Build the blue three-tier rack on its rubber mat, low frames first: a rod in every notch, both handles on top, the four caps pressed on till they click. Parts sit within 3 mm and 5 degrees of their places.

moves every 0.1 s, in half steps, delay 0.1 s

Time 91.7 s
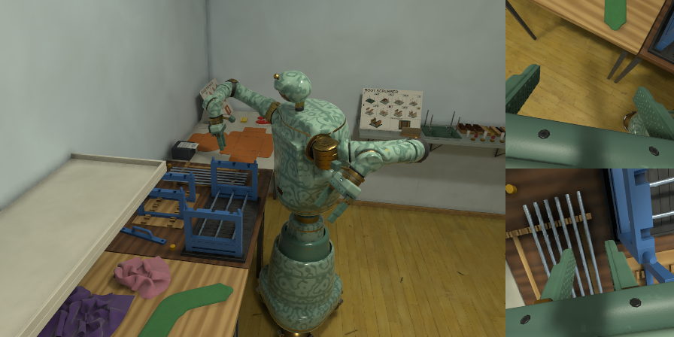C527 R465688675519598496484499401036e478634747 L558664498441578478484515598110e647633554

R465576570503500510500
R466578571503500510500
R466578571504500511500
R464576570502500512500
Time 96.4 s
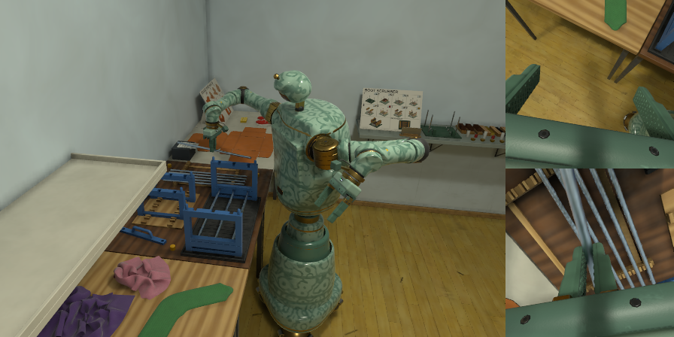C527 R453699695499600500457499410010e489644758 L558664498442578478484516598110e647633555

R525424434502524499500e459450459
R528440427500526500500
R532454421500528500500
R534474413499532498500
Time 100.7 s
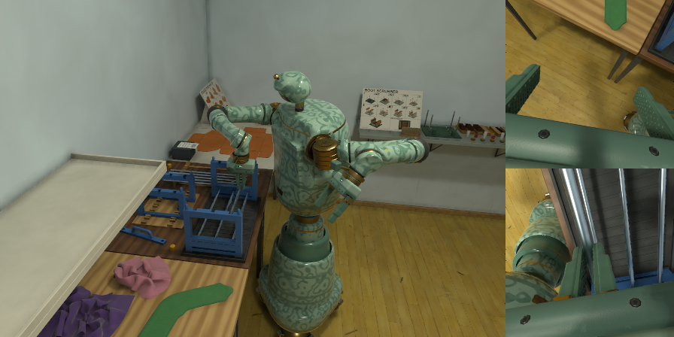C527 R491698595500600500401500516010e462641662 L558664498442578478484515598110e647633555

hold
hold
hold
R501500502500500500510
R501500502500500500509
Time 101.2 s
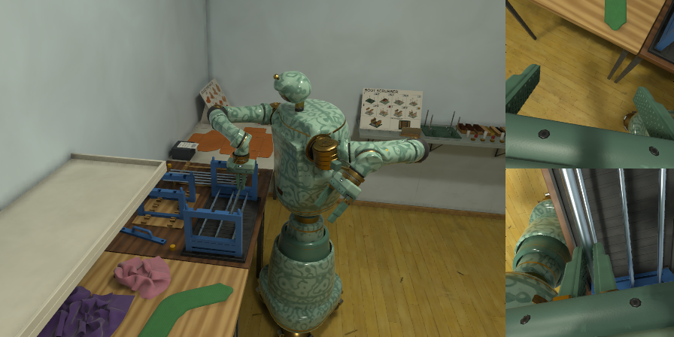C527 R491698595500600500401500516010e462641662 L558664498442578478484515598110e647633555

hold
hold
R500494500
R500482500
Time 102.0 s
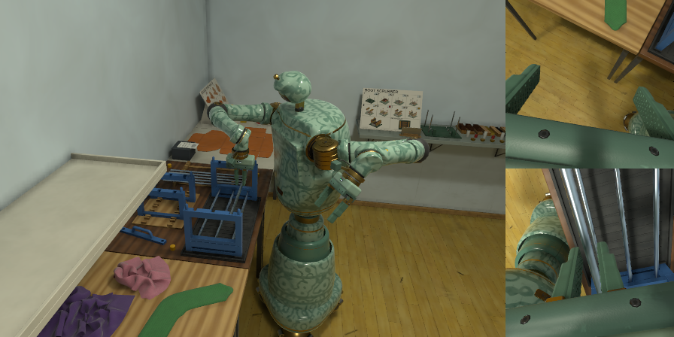C527 R490692596500600500402500518019e462637663 L558664498442578478484515598110e647633555

R451456559500526500500
R440468574500532500500
R435478584500536500500
R433482590503538501500
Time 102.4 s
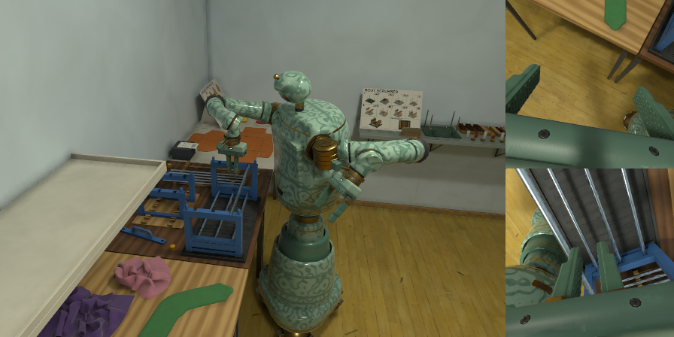C527 R480683608500600499407501536019e458632678 L558664498441578478484515598110e647633555

R433484590503538501500
R436486590503538501500e500504596
R441490592502538499500
R445496595502538499500
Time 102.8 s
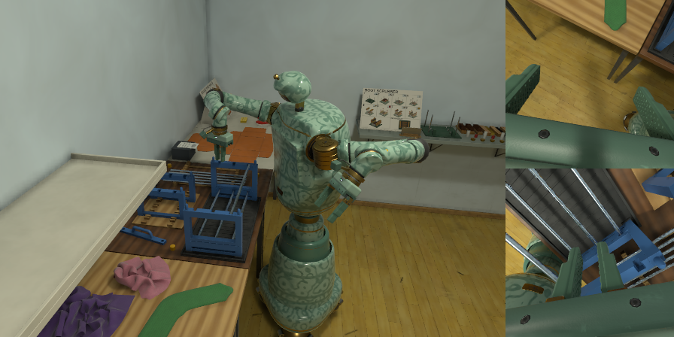C527 R466680627500600499420500560019e457632699 L558664498441578478484515598110e647633555

R449500597501538502500
R455506596501538502500
R460512597503538501500
R464520596503538501500
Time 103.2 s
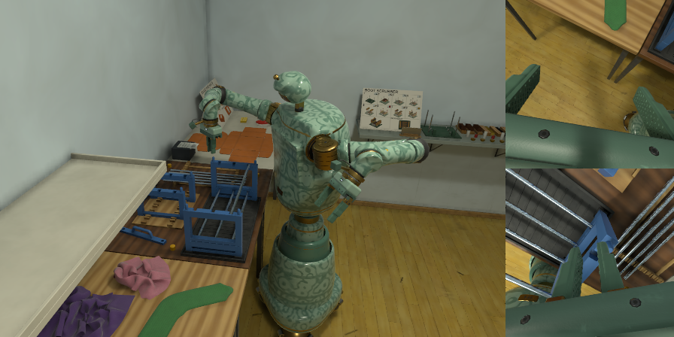C527 R455679647500600499440501580019e461634720 L558664498441578478484515598110e647633555

R470530594502538499500
R476546589502534499500
R482558583501532502500
R486570578501530502500
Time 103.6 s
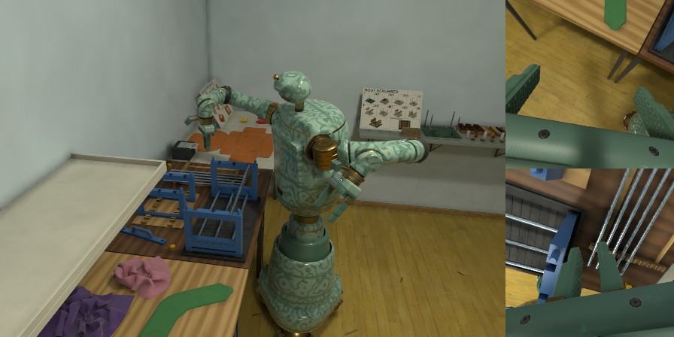C527 R448686667500600499464501593019e468639736 L558664498441578478484515598110e647633555

R490578577500528500500
R491582574500526500500
R491582574501526502500
R493582575503528501500
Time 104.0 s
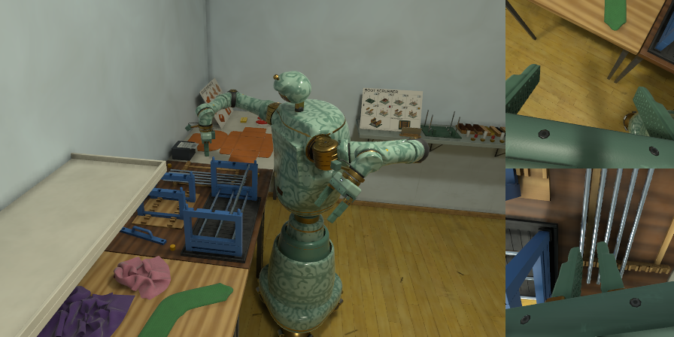C527 R445702684500600499484501599019e478648749 L558664498441578478484515598110e646633555

R495582574500528500500
R496582571500526500500
R497582565501524502500
R498574554501520502500
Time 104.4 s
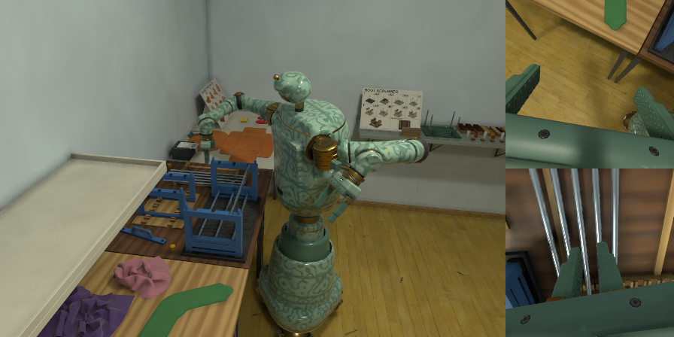C527 R444720699500600500504500600019e487653756 L558664498441578478484515598110e646633555

R498564538500514500500
R501554522500508500500
R501546511
R499536503
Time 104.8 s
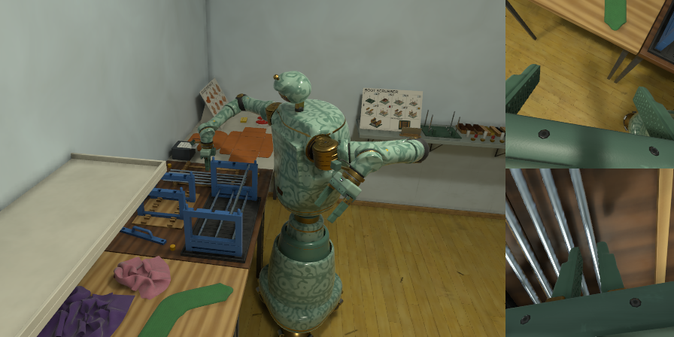C527 R443735708500600500515500599019e489656758 L558664498442578478484515598110e646633555

R500526500
R500518500
R500512500
R500504500
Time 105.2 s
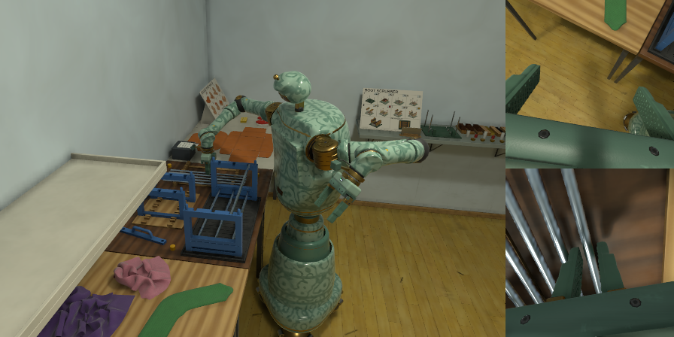C527 R443742709500600500516500599019e488657757 L558664498442578478484515598110e646633555

hold
hold
hold
R500500500500502500481
hold
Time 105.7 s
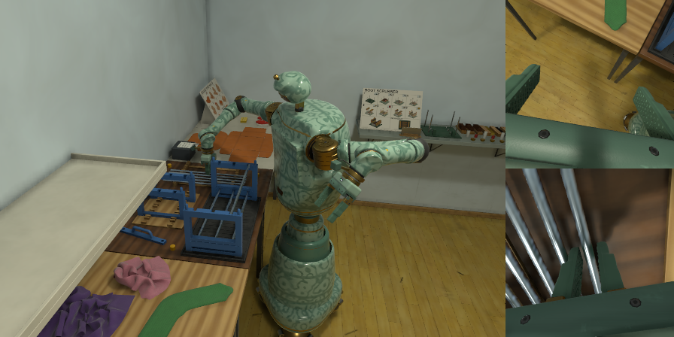C527 R443742709500600500516500599019e488658757 L558664498442578478484515598110e646633555

hold
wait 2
R502490499
R502476499500498500500
R502456492500496500500
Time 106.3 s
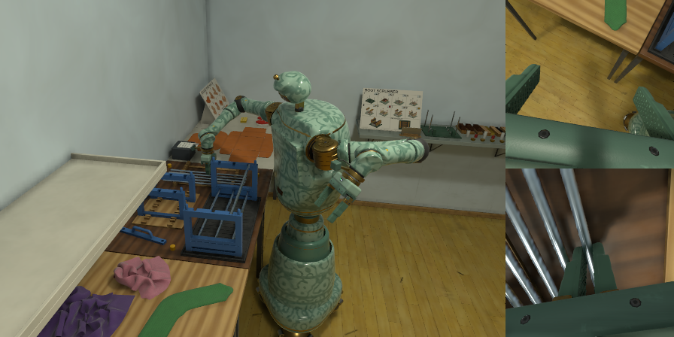C527 R443741709500600500516500599010e489657758 L558664498442578478484515598110e646633555

R505438484500494500500e506478506
R508424468500488500500
R512414455500482500500
R515412444500476500500
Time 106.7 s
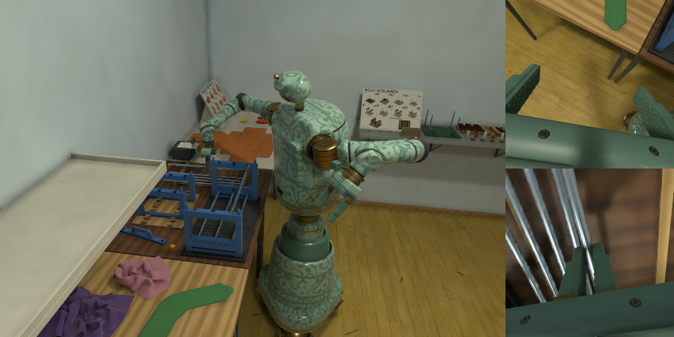C527 R444729705499600500511500599010e489654758 L558664498442578478484516598110e647633555

R516414438499474498500
R519416435501474497500
R520414432502472499500
R518412433500472500500
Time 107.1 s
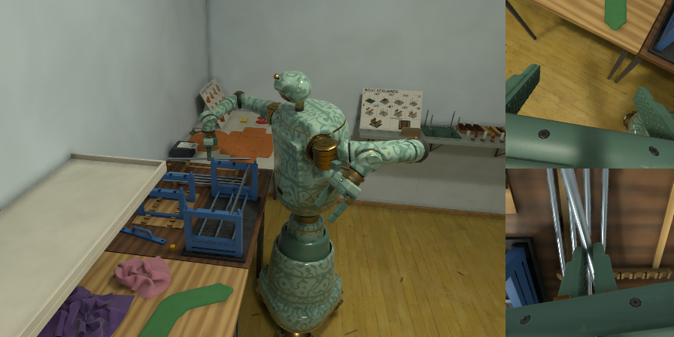C527 R448711692499600500493500600010e484650755 L558664498442578478484516598110e647633555

R518414433499474498500
R519416430499472498500e456462454
R519420430500472500500e458456448
R519432428500470500500e458458441
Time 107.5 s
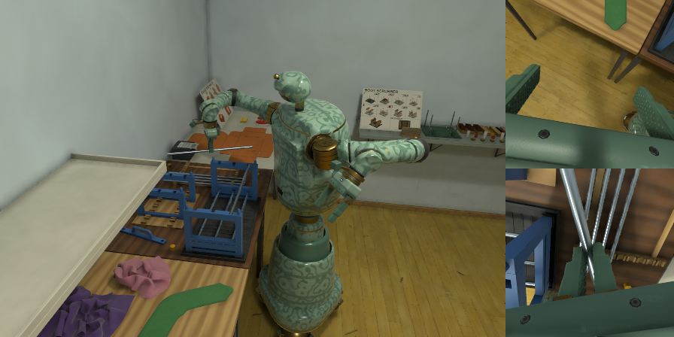C527 R452690676499600500470500595010e473641743 L558664498442578478484516598110e647633555

R521446422499468498500
R523466418499468498500
R523484414500466500500
R523496410498464501500
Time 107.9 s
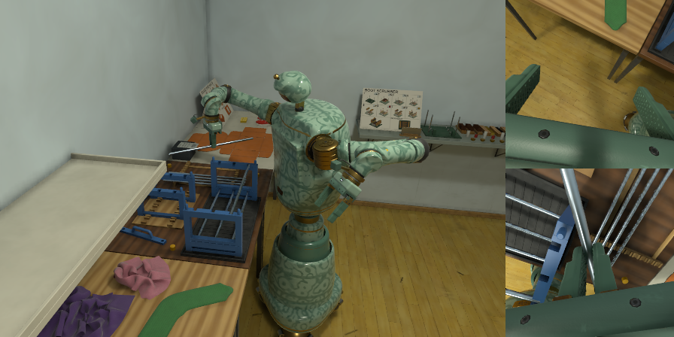C527 R457680659500600500449500586010e464635728 L558664498442578478484516598110e647633555

R524504407498462501500
R527510408497462499500
R527512408499462498500
R527514408499462498500
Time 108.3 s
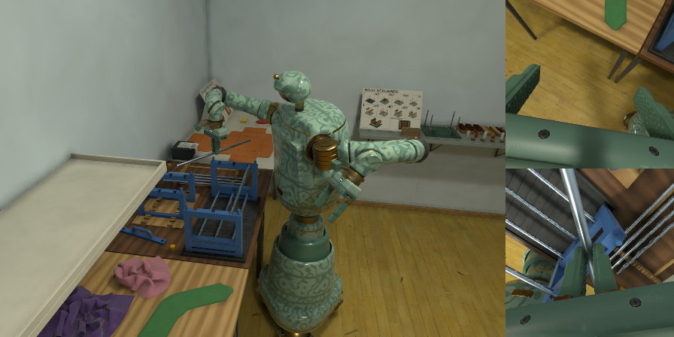C527 R462681642500600500429500571010e459634713 L558664498442578478484516598110e647633555

R526516406498462501500
R524516407498464501500
R524518407498462501500
R523520410497462499500
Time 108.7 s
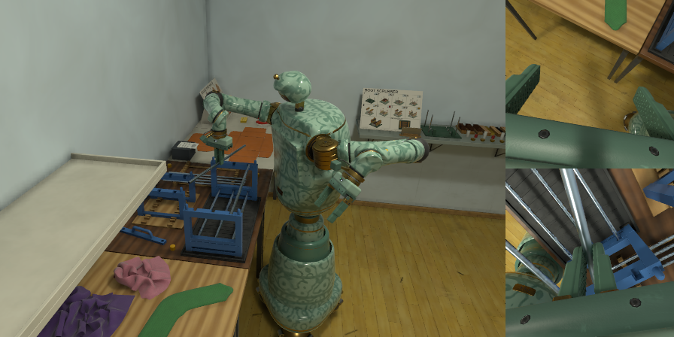C527 R468684619500600501411500545010e457634687 L558664498442578478484516598110e647633555

R523522414497464499500
R519524428498472501500
R515528441498476501500
R510526460498484501500
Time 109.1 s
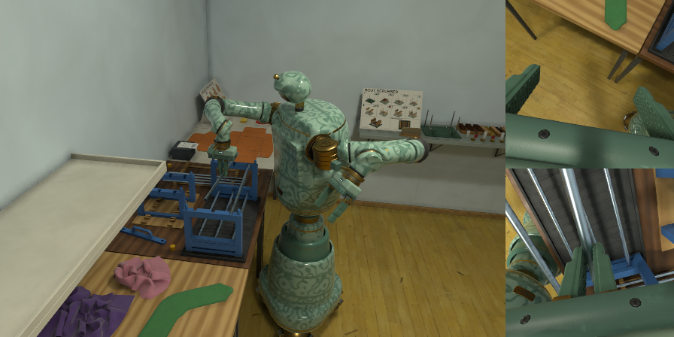C527 R472689604500600501403500525010e459635674 L558664498442578478484516598110e647633555

R504520479498492501500
R501512493
hold
hold
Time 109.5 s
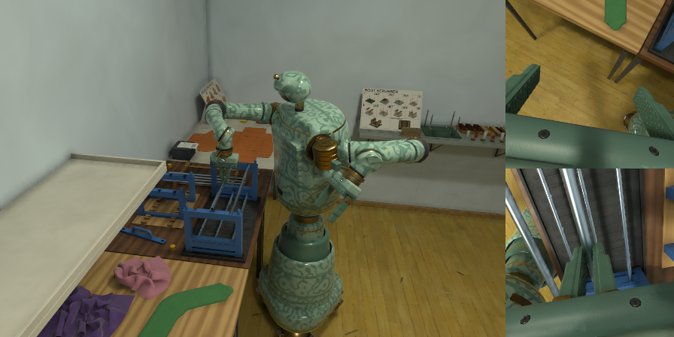C527 R474693598500600500401500517010e460637669 L558664498442578478484515598110e647633555

hold
R500502500
R500504500
R500508500498498501500
R500512500
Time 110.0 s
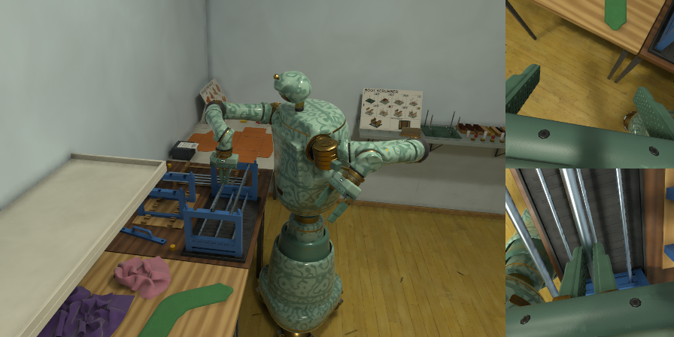C527 R474694598500600500401500517010e460638669 L558664498442578478484515598110e647633555

R499516503
R501516502
R500512500
R500508500
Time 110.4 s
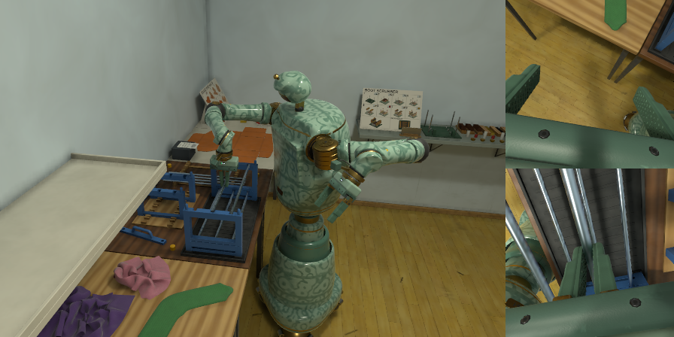C527 R473697598499600499401500516010e459640669 L558664498442578478484515598110e647633555

hold
hold
hold
R500500500499500498510
R500500500499500498509
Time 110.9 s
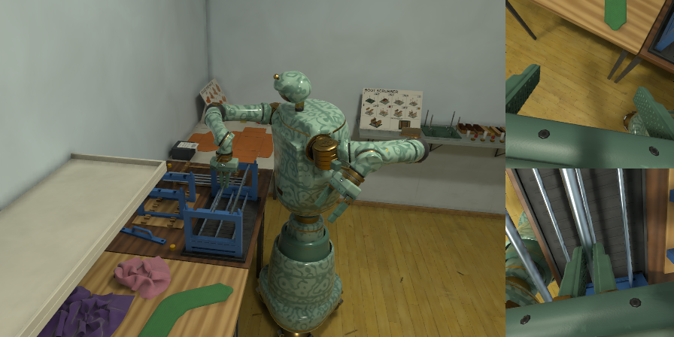C527 R473698598499600499401499516010e459640669 L558664498442578478484515598110e647633555

R500500500500500500500
hold
R501492502
R501480502
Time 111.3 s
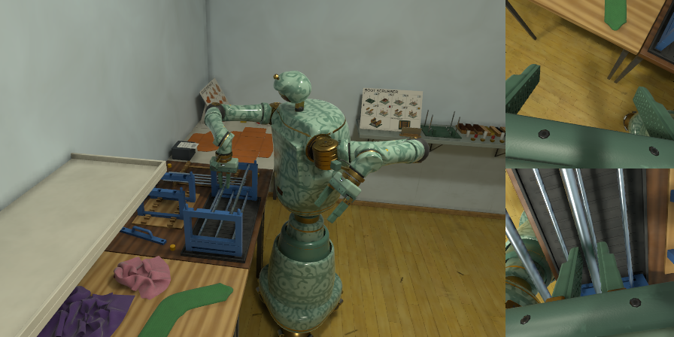C527 R473698598500600499401500516019e459640669 L558664498442578478484515598110e647633555

R497468504500502500500
R491456512500506500500
R481452527500512500500
R469456543500520500500
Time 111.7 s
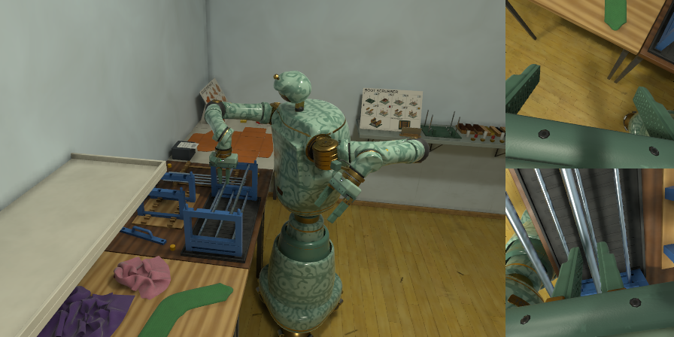C527 R472692599500600499402500518019e459637670 L558664498442578478484515598110e647633555

R459468557500528500500
R451484568500532500500
R449498576502536499500
R448506579502538499500
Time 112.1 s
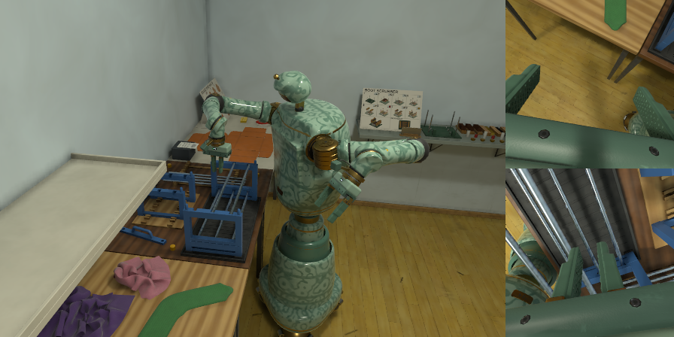C527 R464685610499600499407500536019e457633683 L558664498441578478484515598110e647633555

R451514580500538500500e494522581
R453520581500536500500
R457526583502536499500
R461530583503538501500
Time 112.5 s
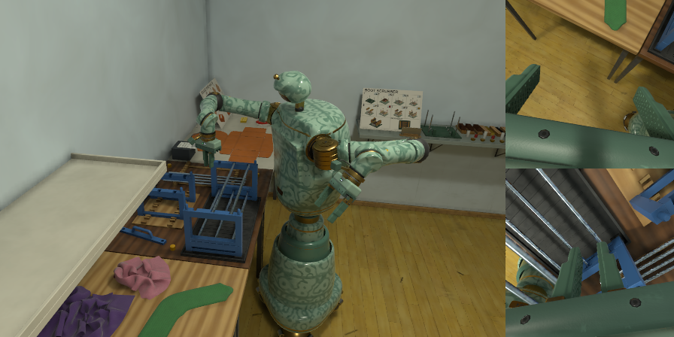C527 R453688627500600499420501560019e456637700 L558664498441578478484515598110e647633555

R466534583501538502500
R470536585500536500500
R475538587500536500500
R479538585502536499500
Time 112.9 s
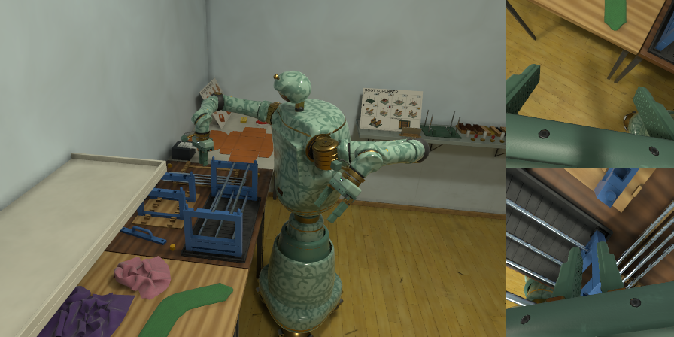C527 R445695645500600499440501580019e459642717 L558664498441578478484515598110e647633555

R484542587502538499500
R488546586501538502500
R492552589501536502500
R497556589500536500500
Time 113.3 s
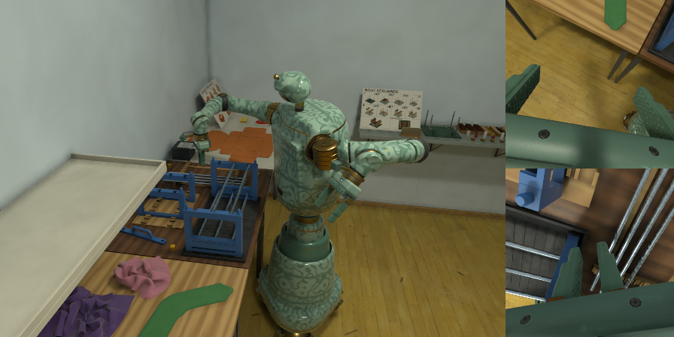C527 R441705664499600499465501594019e465648733 L558664498441578478484515598110e647633555

R499560590500536500500
R501562589500536500500
R504562585502534499500
R507562583502532499500
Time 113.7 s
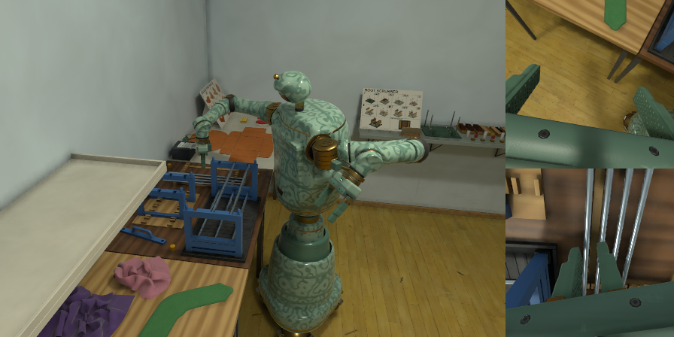C527 R441718683499600499491501600019e476653746 L558664498441578478484515598110e647633555

R506562572500528500500
R504558557501524502500
R503552539501516502500
R502544520500508500500
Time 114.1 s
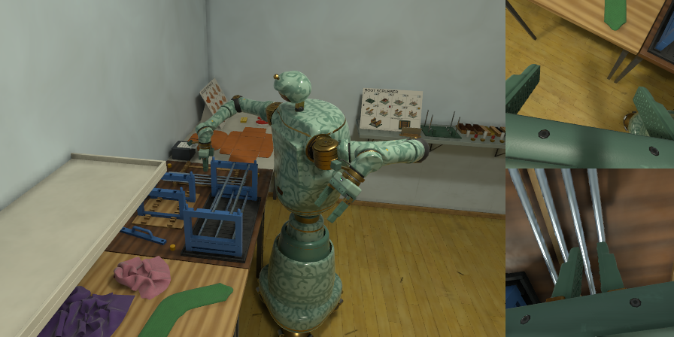C527 R442733700499600500514500599019e485657755 L558664498441578478484515598110e647633555

R502538508
R501532502
R500524500
R500516500
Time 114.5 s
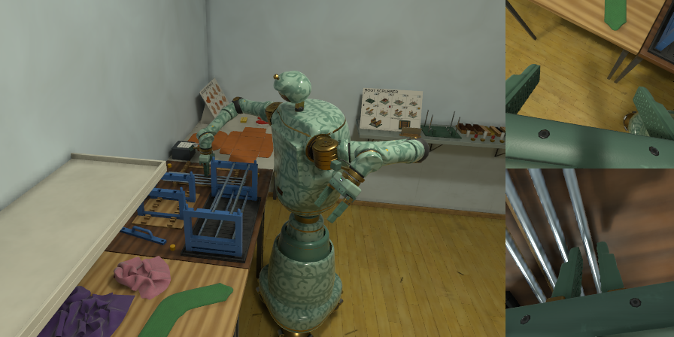C527 R442740701500600500516500599019e484659754 L558664498442578478484515598110e647633555

R500508500
hold
hold
R503500501500500500481
hold
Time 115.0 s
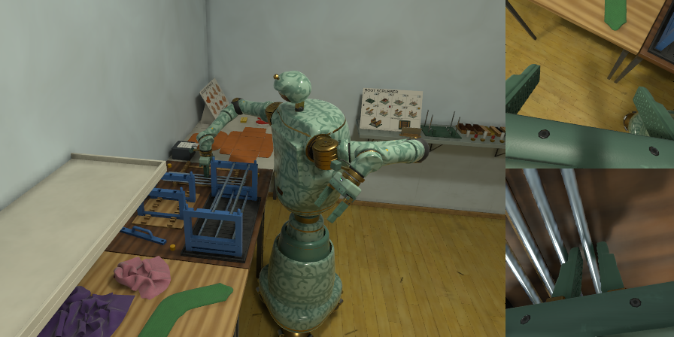C527 R442742701500600500516500599019e484660754 L558664498442578478484515598110e647633555

hold
hold
R500498500
R500488500
R501472497
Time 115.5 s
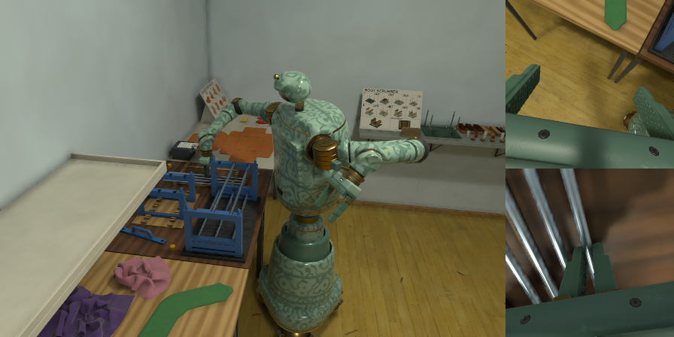C527 R442742701500600500516500599010e484660754 L558664498442578478484515598110e647633555

R501452490500496500500
R502434478500492500500
R504420466500484500500
R505412456500480500500e482472487
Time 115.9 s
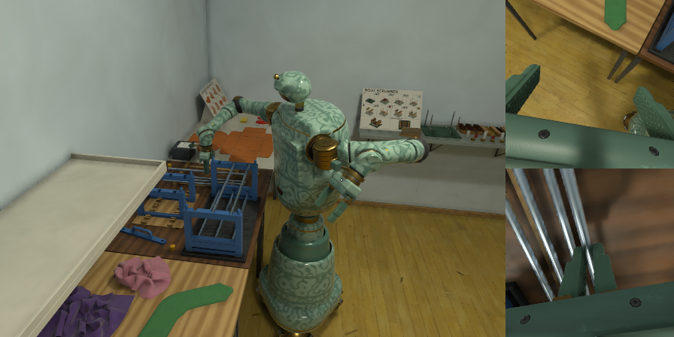C527 R442733699499600500513500599010e485657755 L558664498442578478484516598110e647633555

R507410446500476500500e472470479
R508410441502474499500e466476471
R509410438502472499500
R510410435499470498500
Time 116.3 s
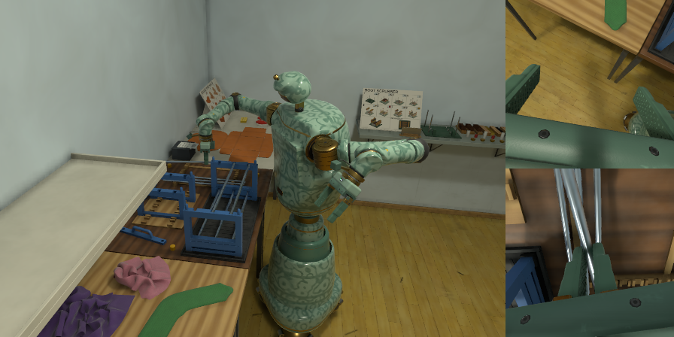C527 R444714688499600500496500600010e480652751 L558664498442578478484516598110e646633555

R508410436499472498500
R508412436500472500500
R510418435500472500500
R510422431500470500500
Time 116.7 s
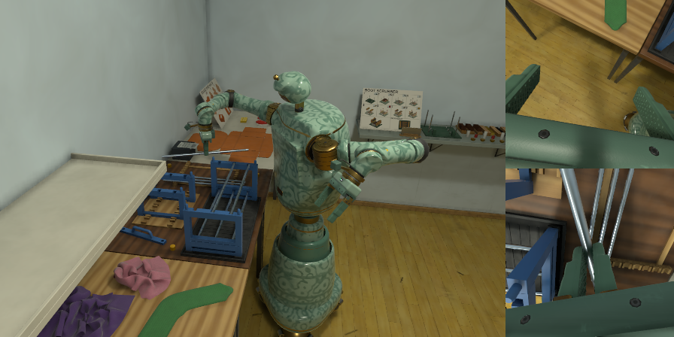C527 R446695675499600500475500597010e472645742 L558664498442578478484516598110e646633555

R510440431500468500500
R510456428500468500500
R509474422499466498500
R510490419499464498500
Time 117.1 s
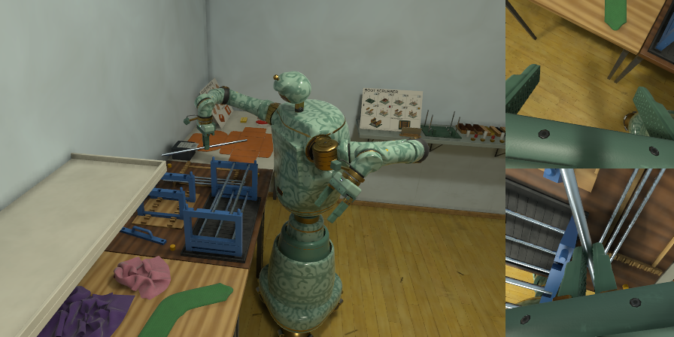C527 R448681659499600500453500588010e464637729 L558664498442578478484516598110e646633555

R512500418498462501500
R513504415498462501500
R513504417498464501500
R512506418498464501500
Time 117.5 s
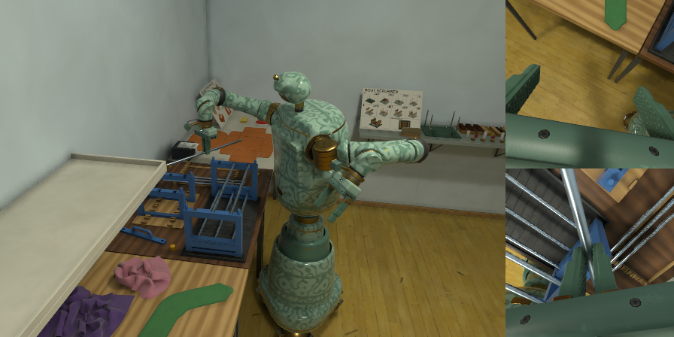C527 R450680642500600500430500572010e459635713 L558664498442578478484516598110e646633555

R511506416498462501500
R511506416497462499500
R511506416498464501500
R512510418498464501500
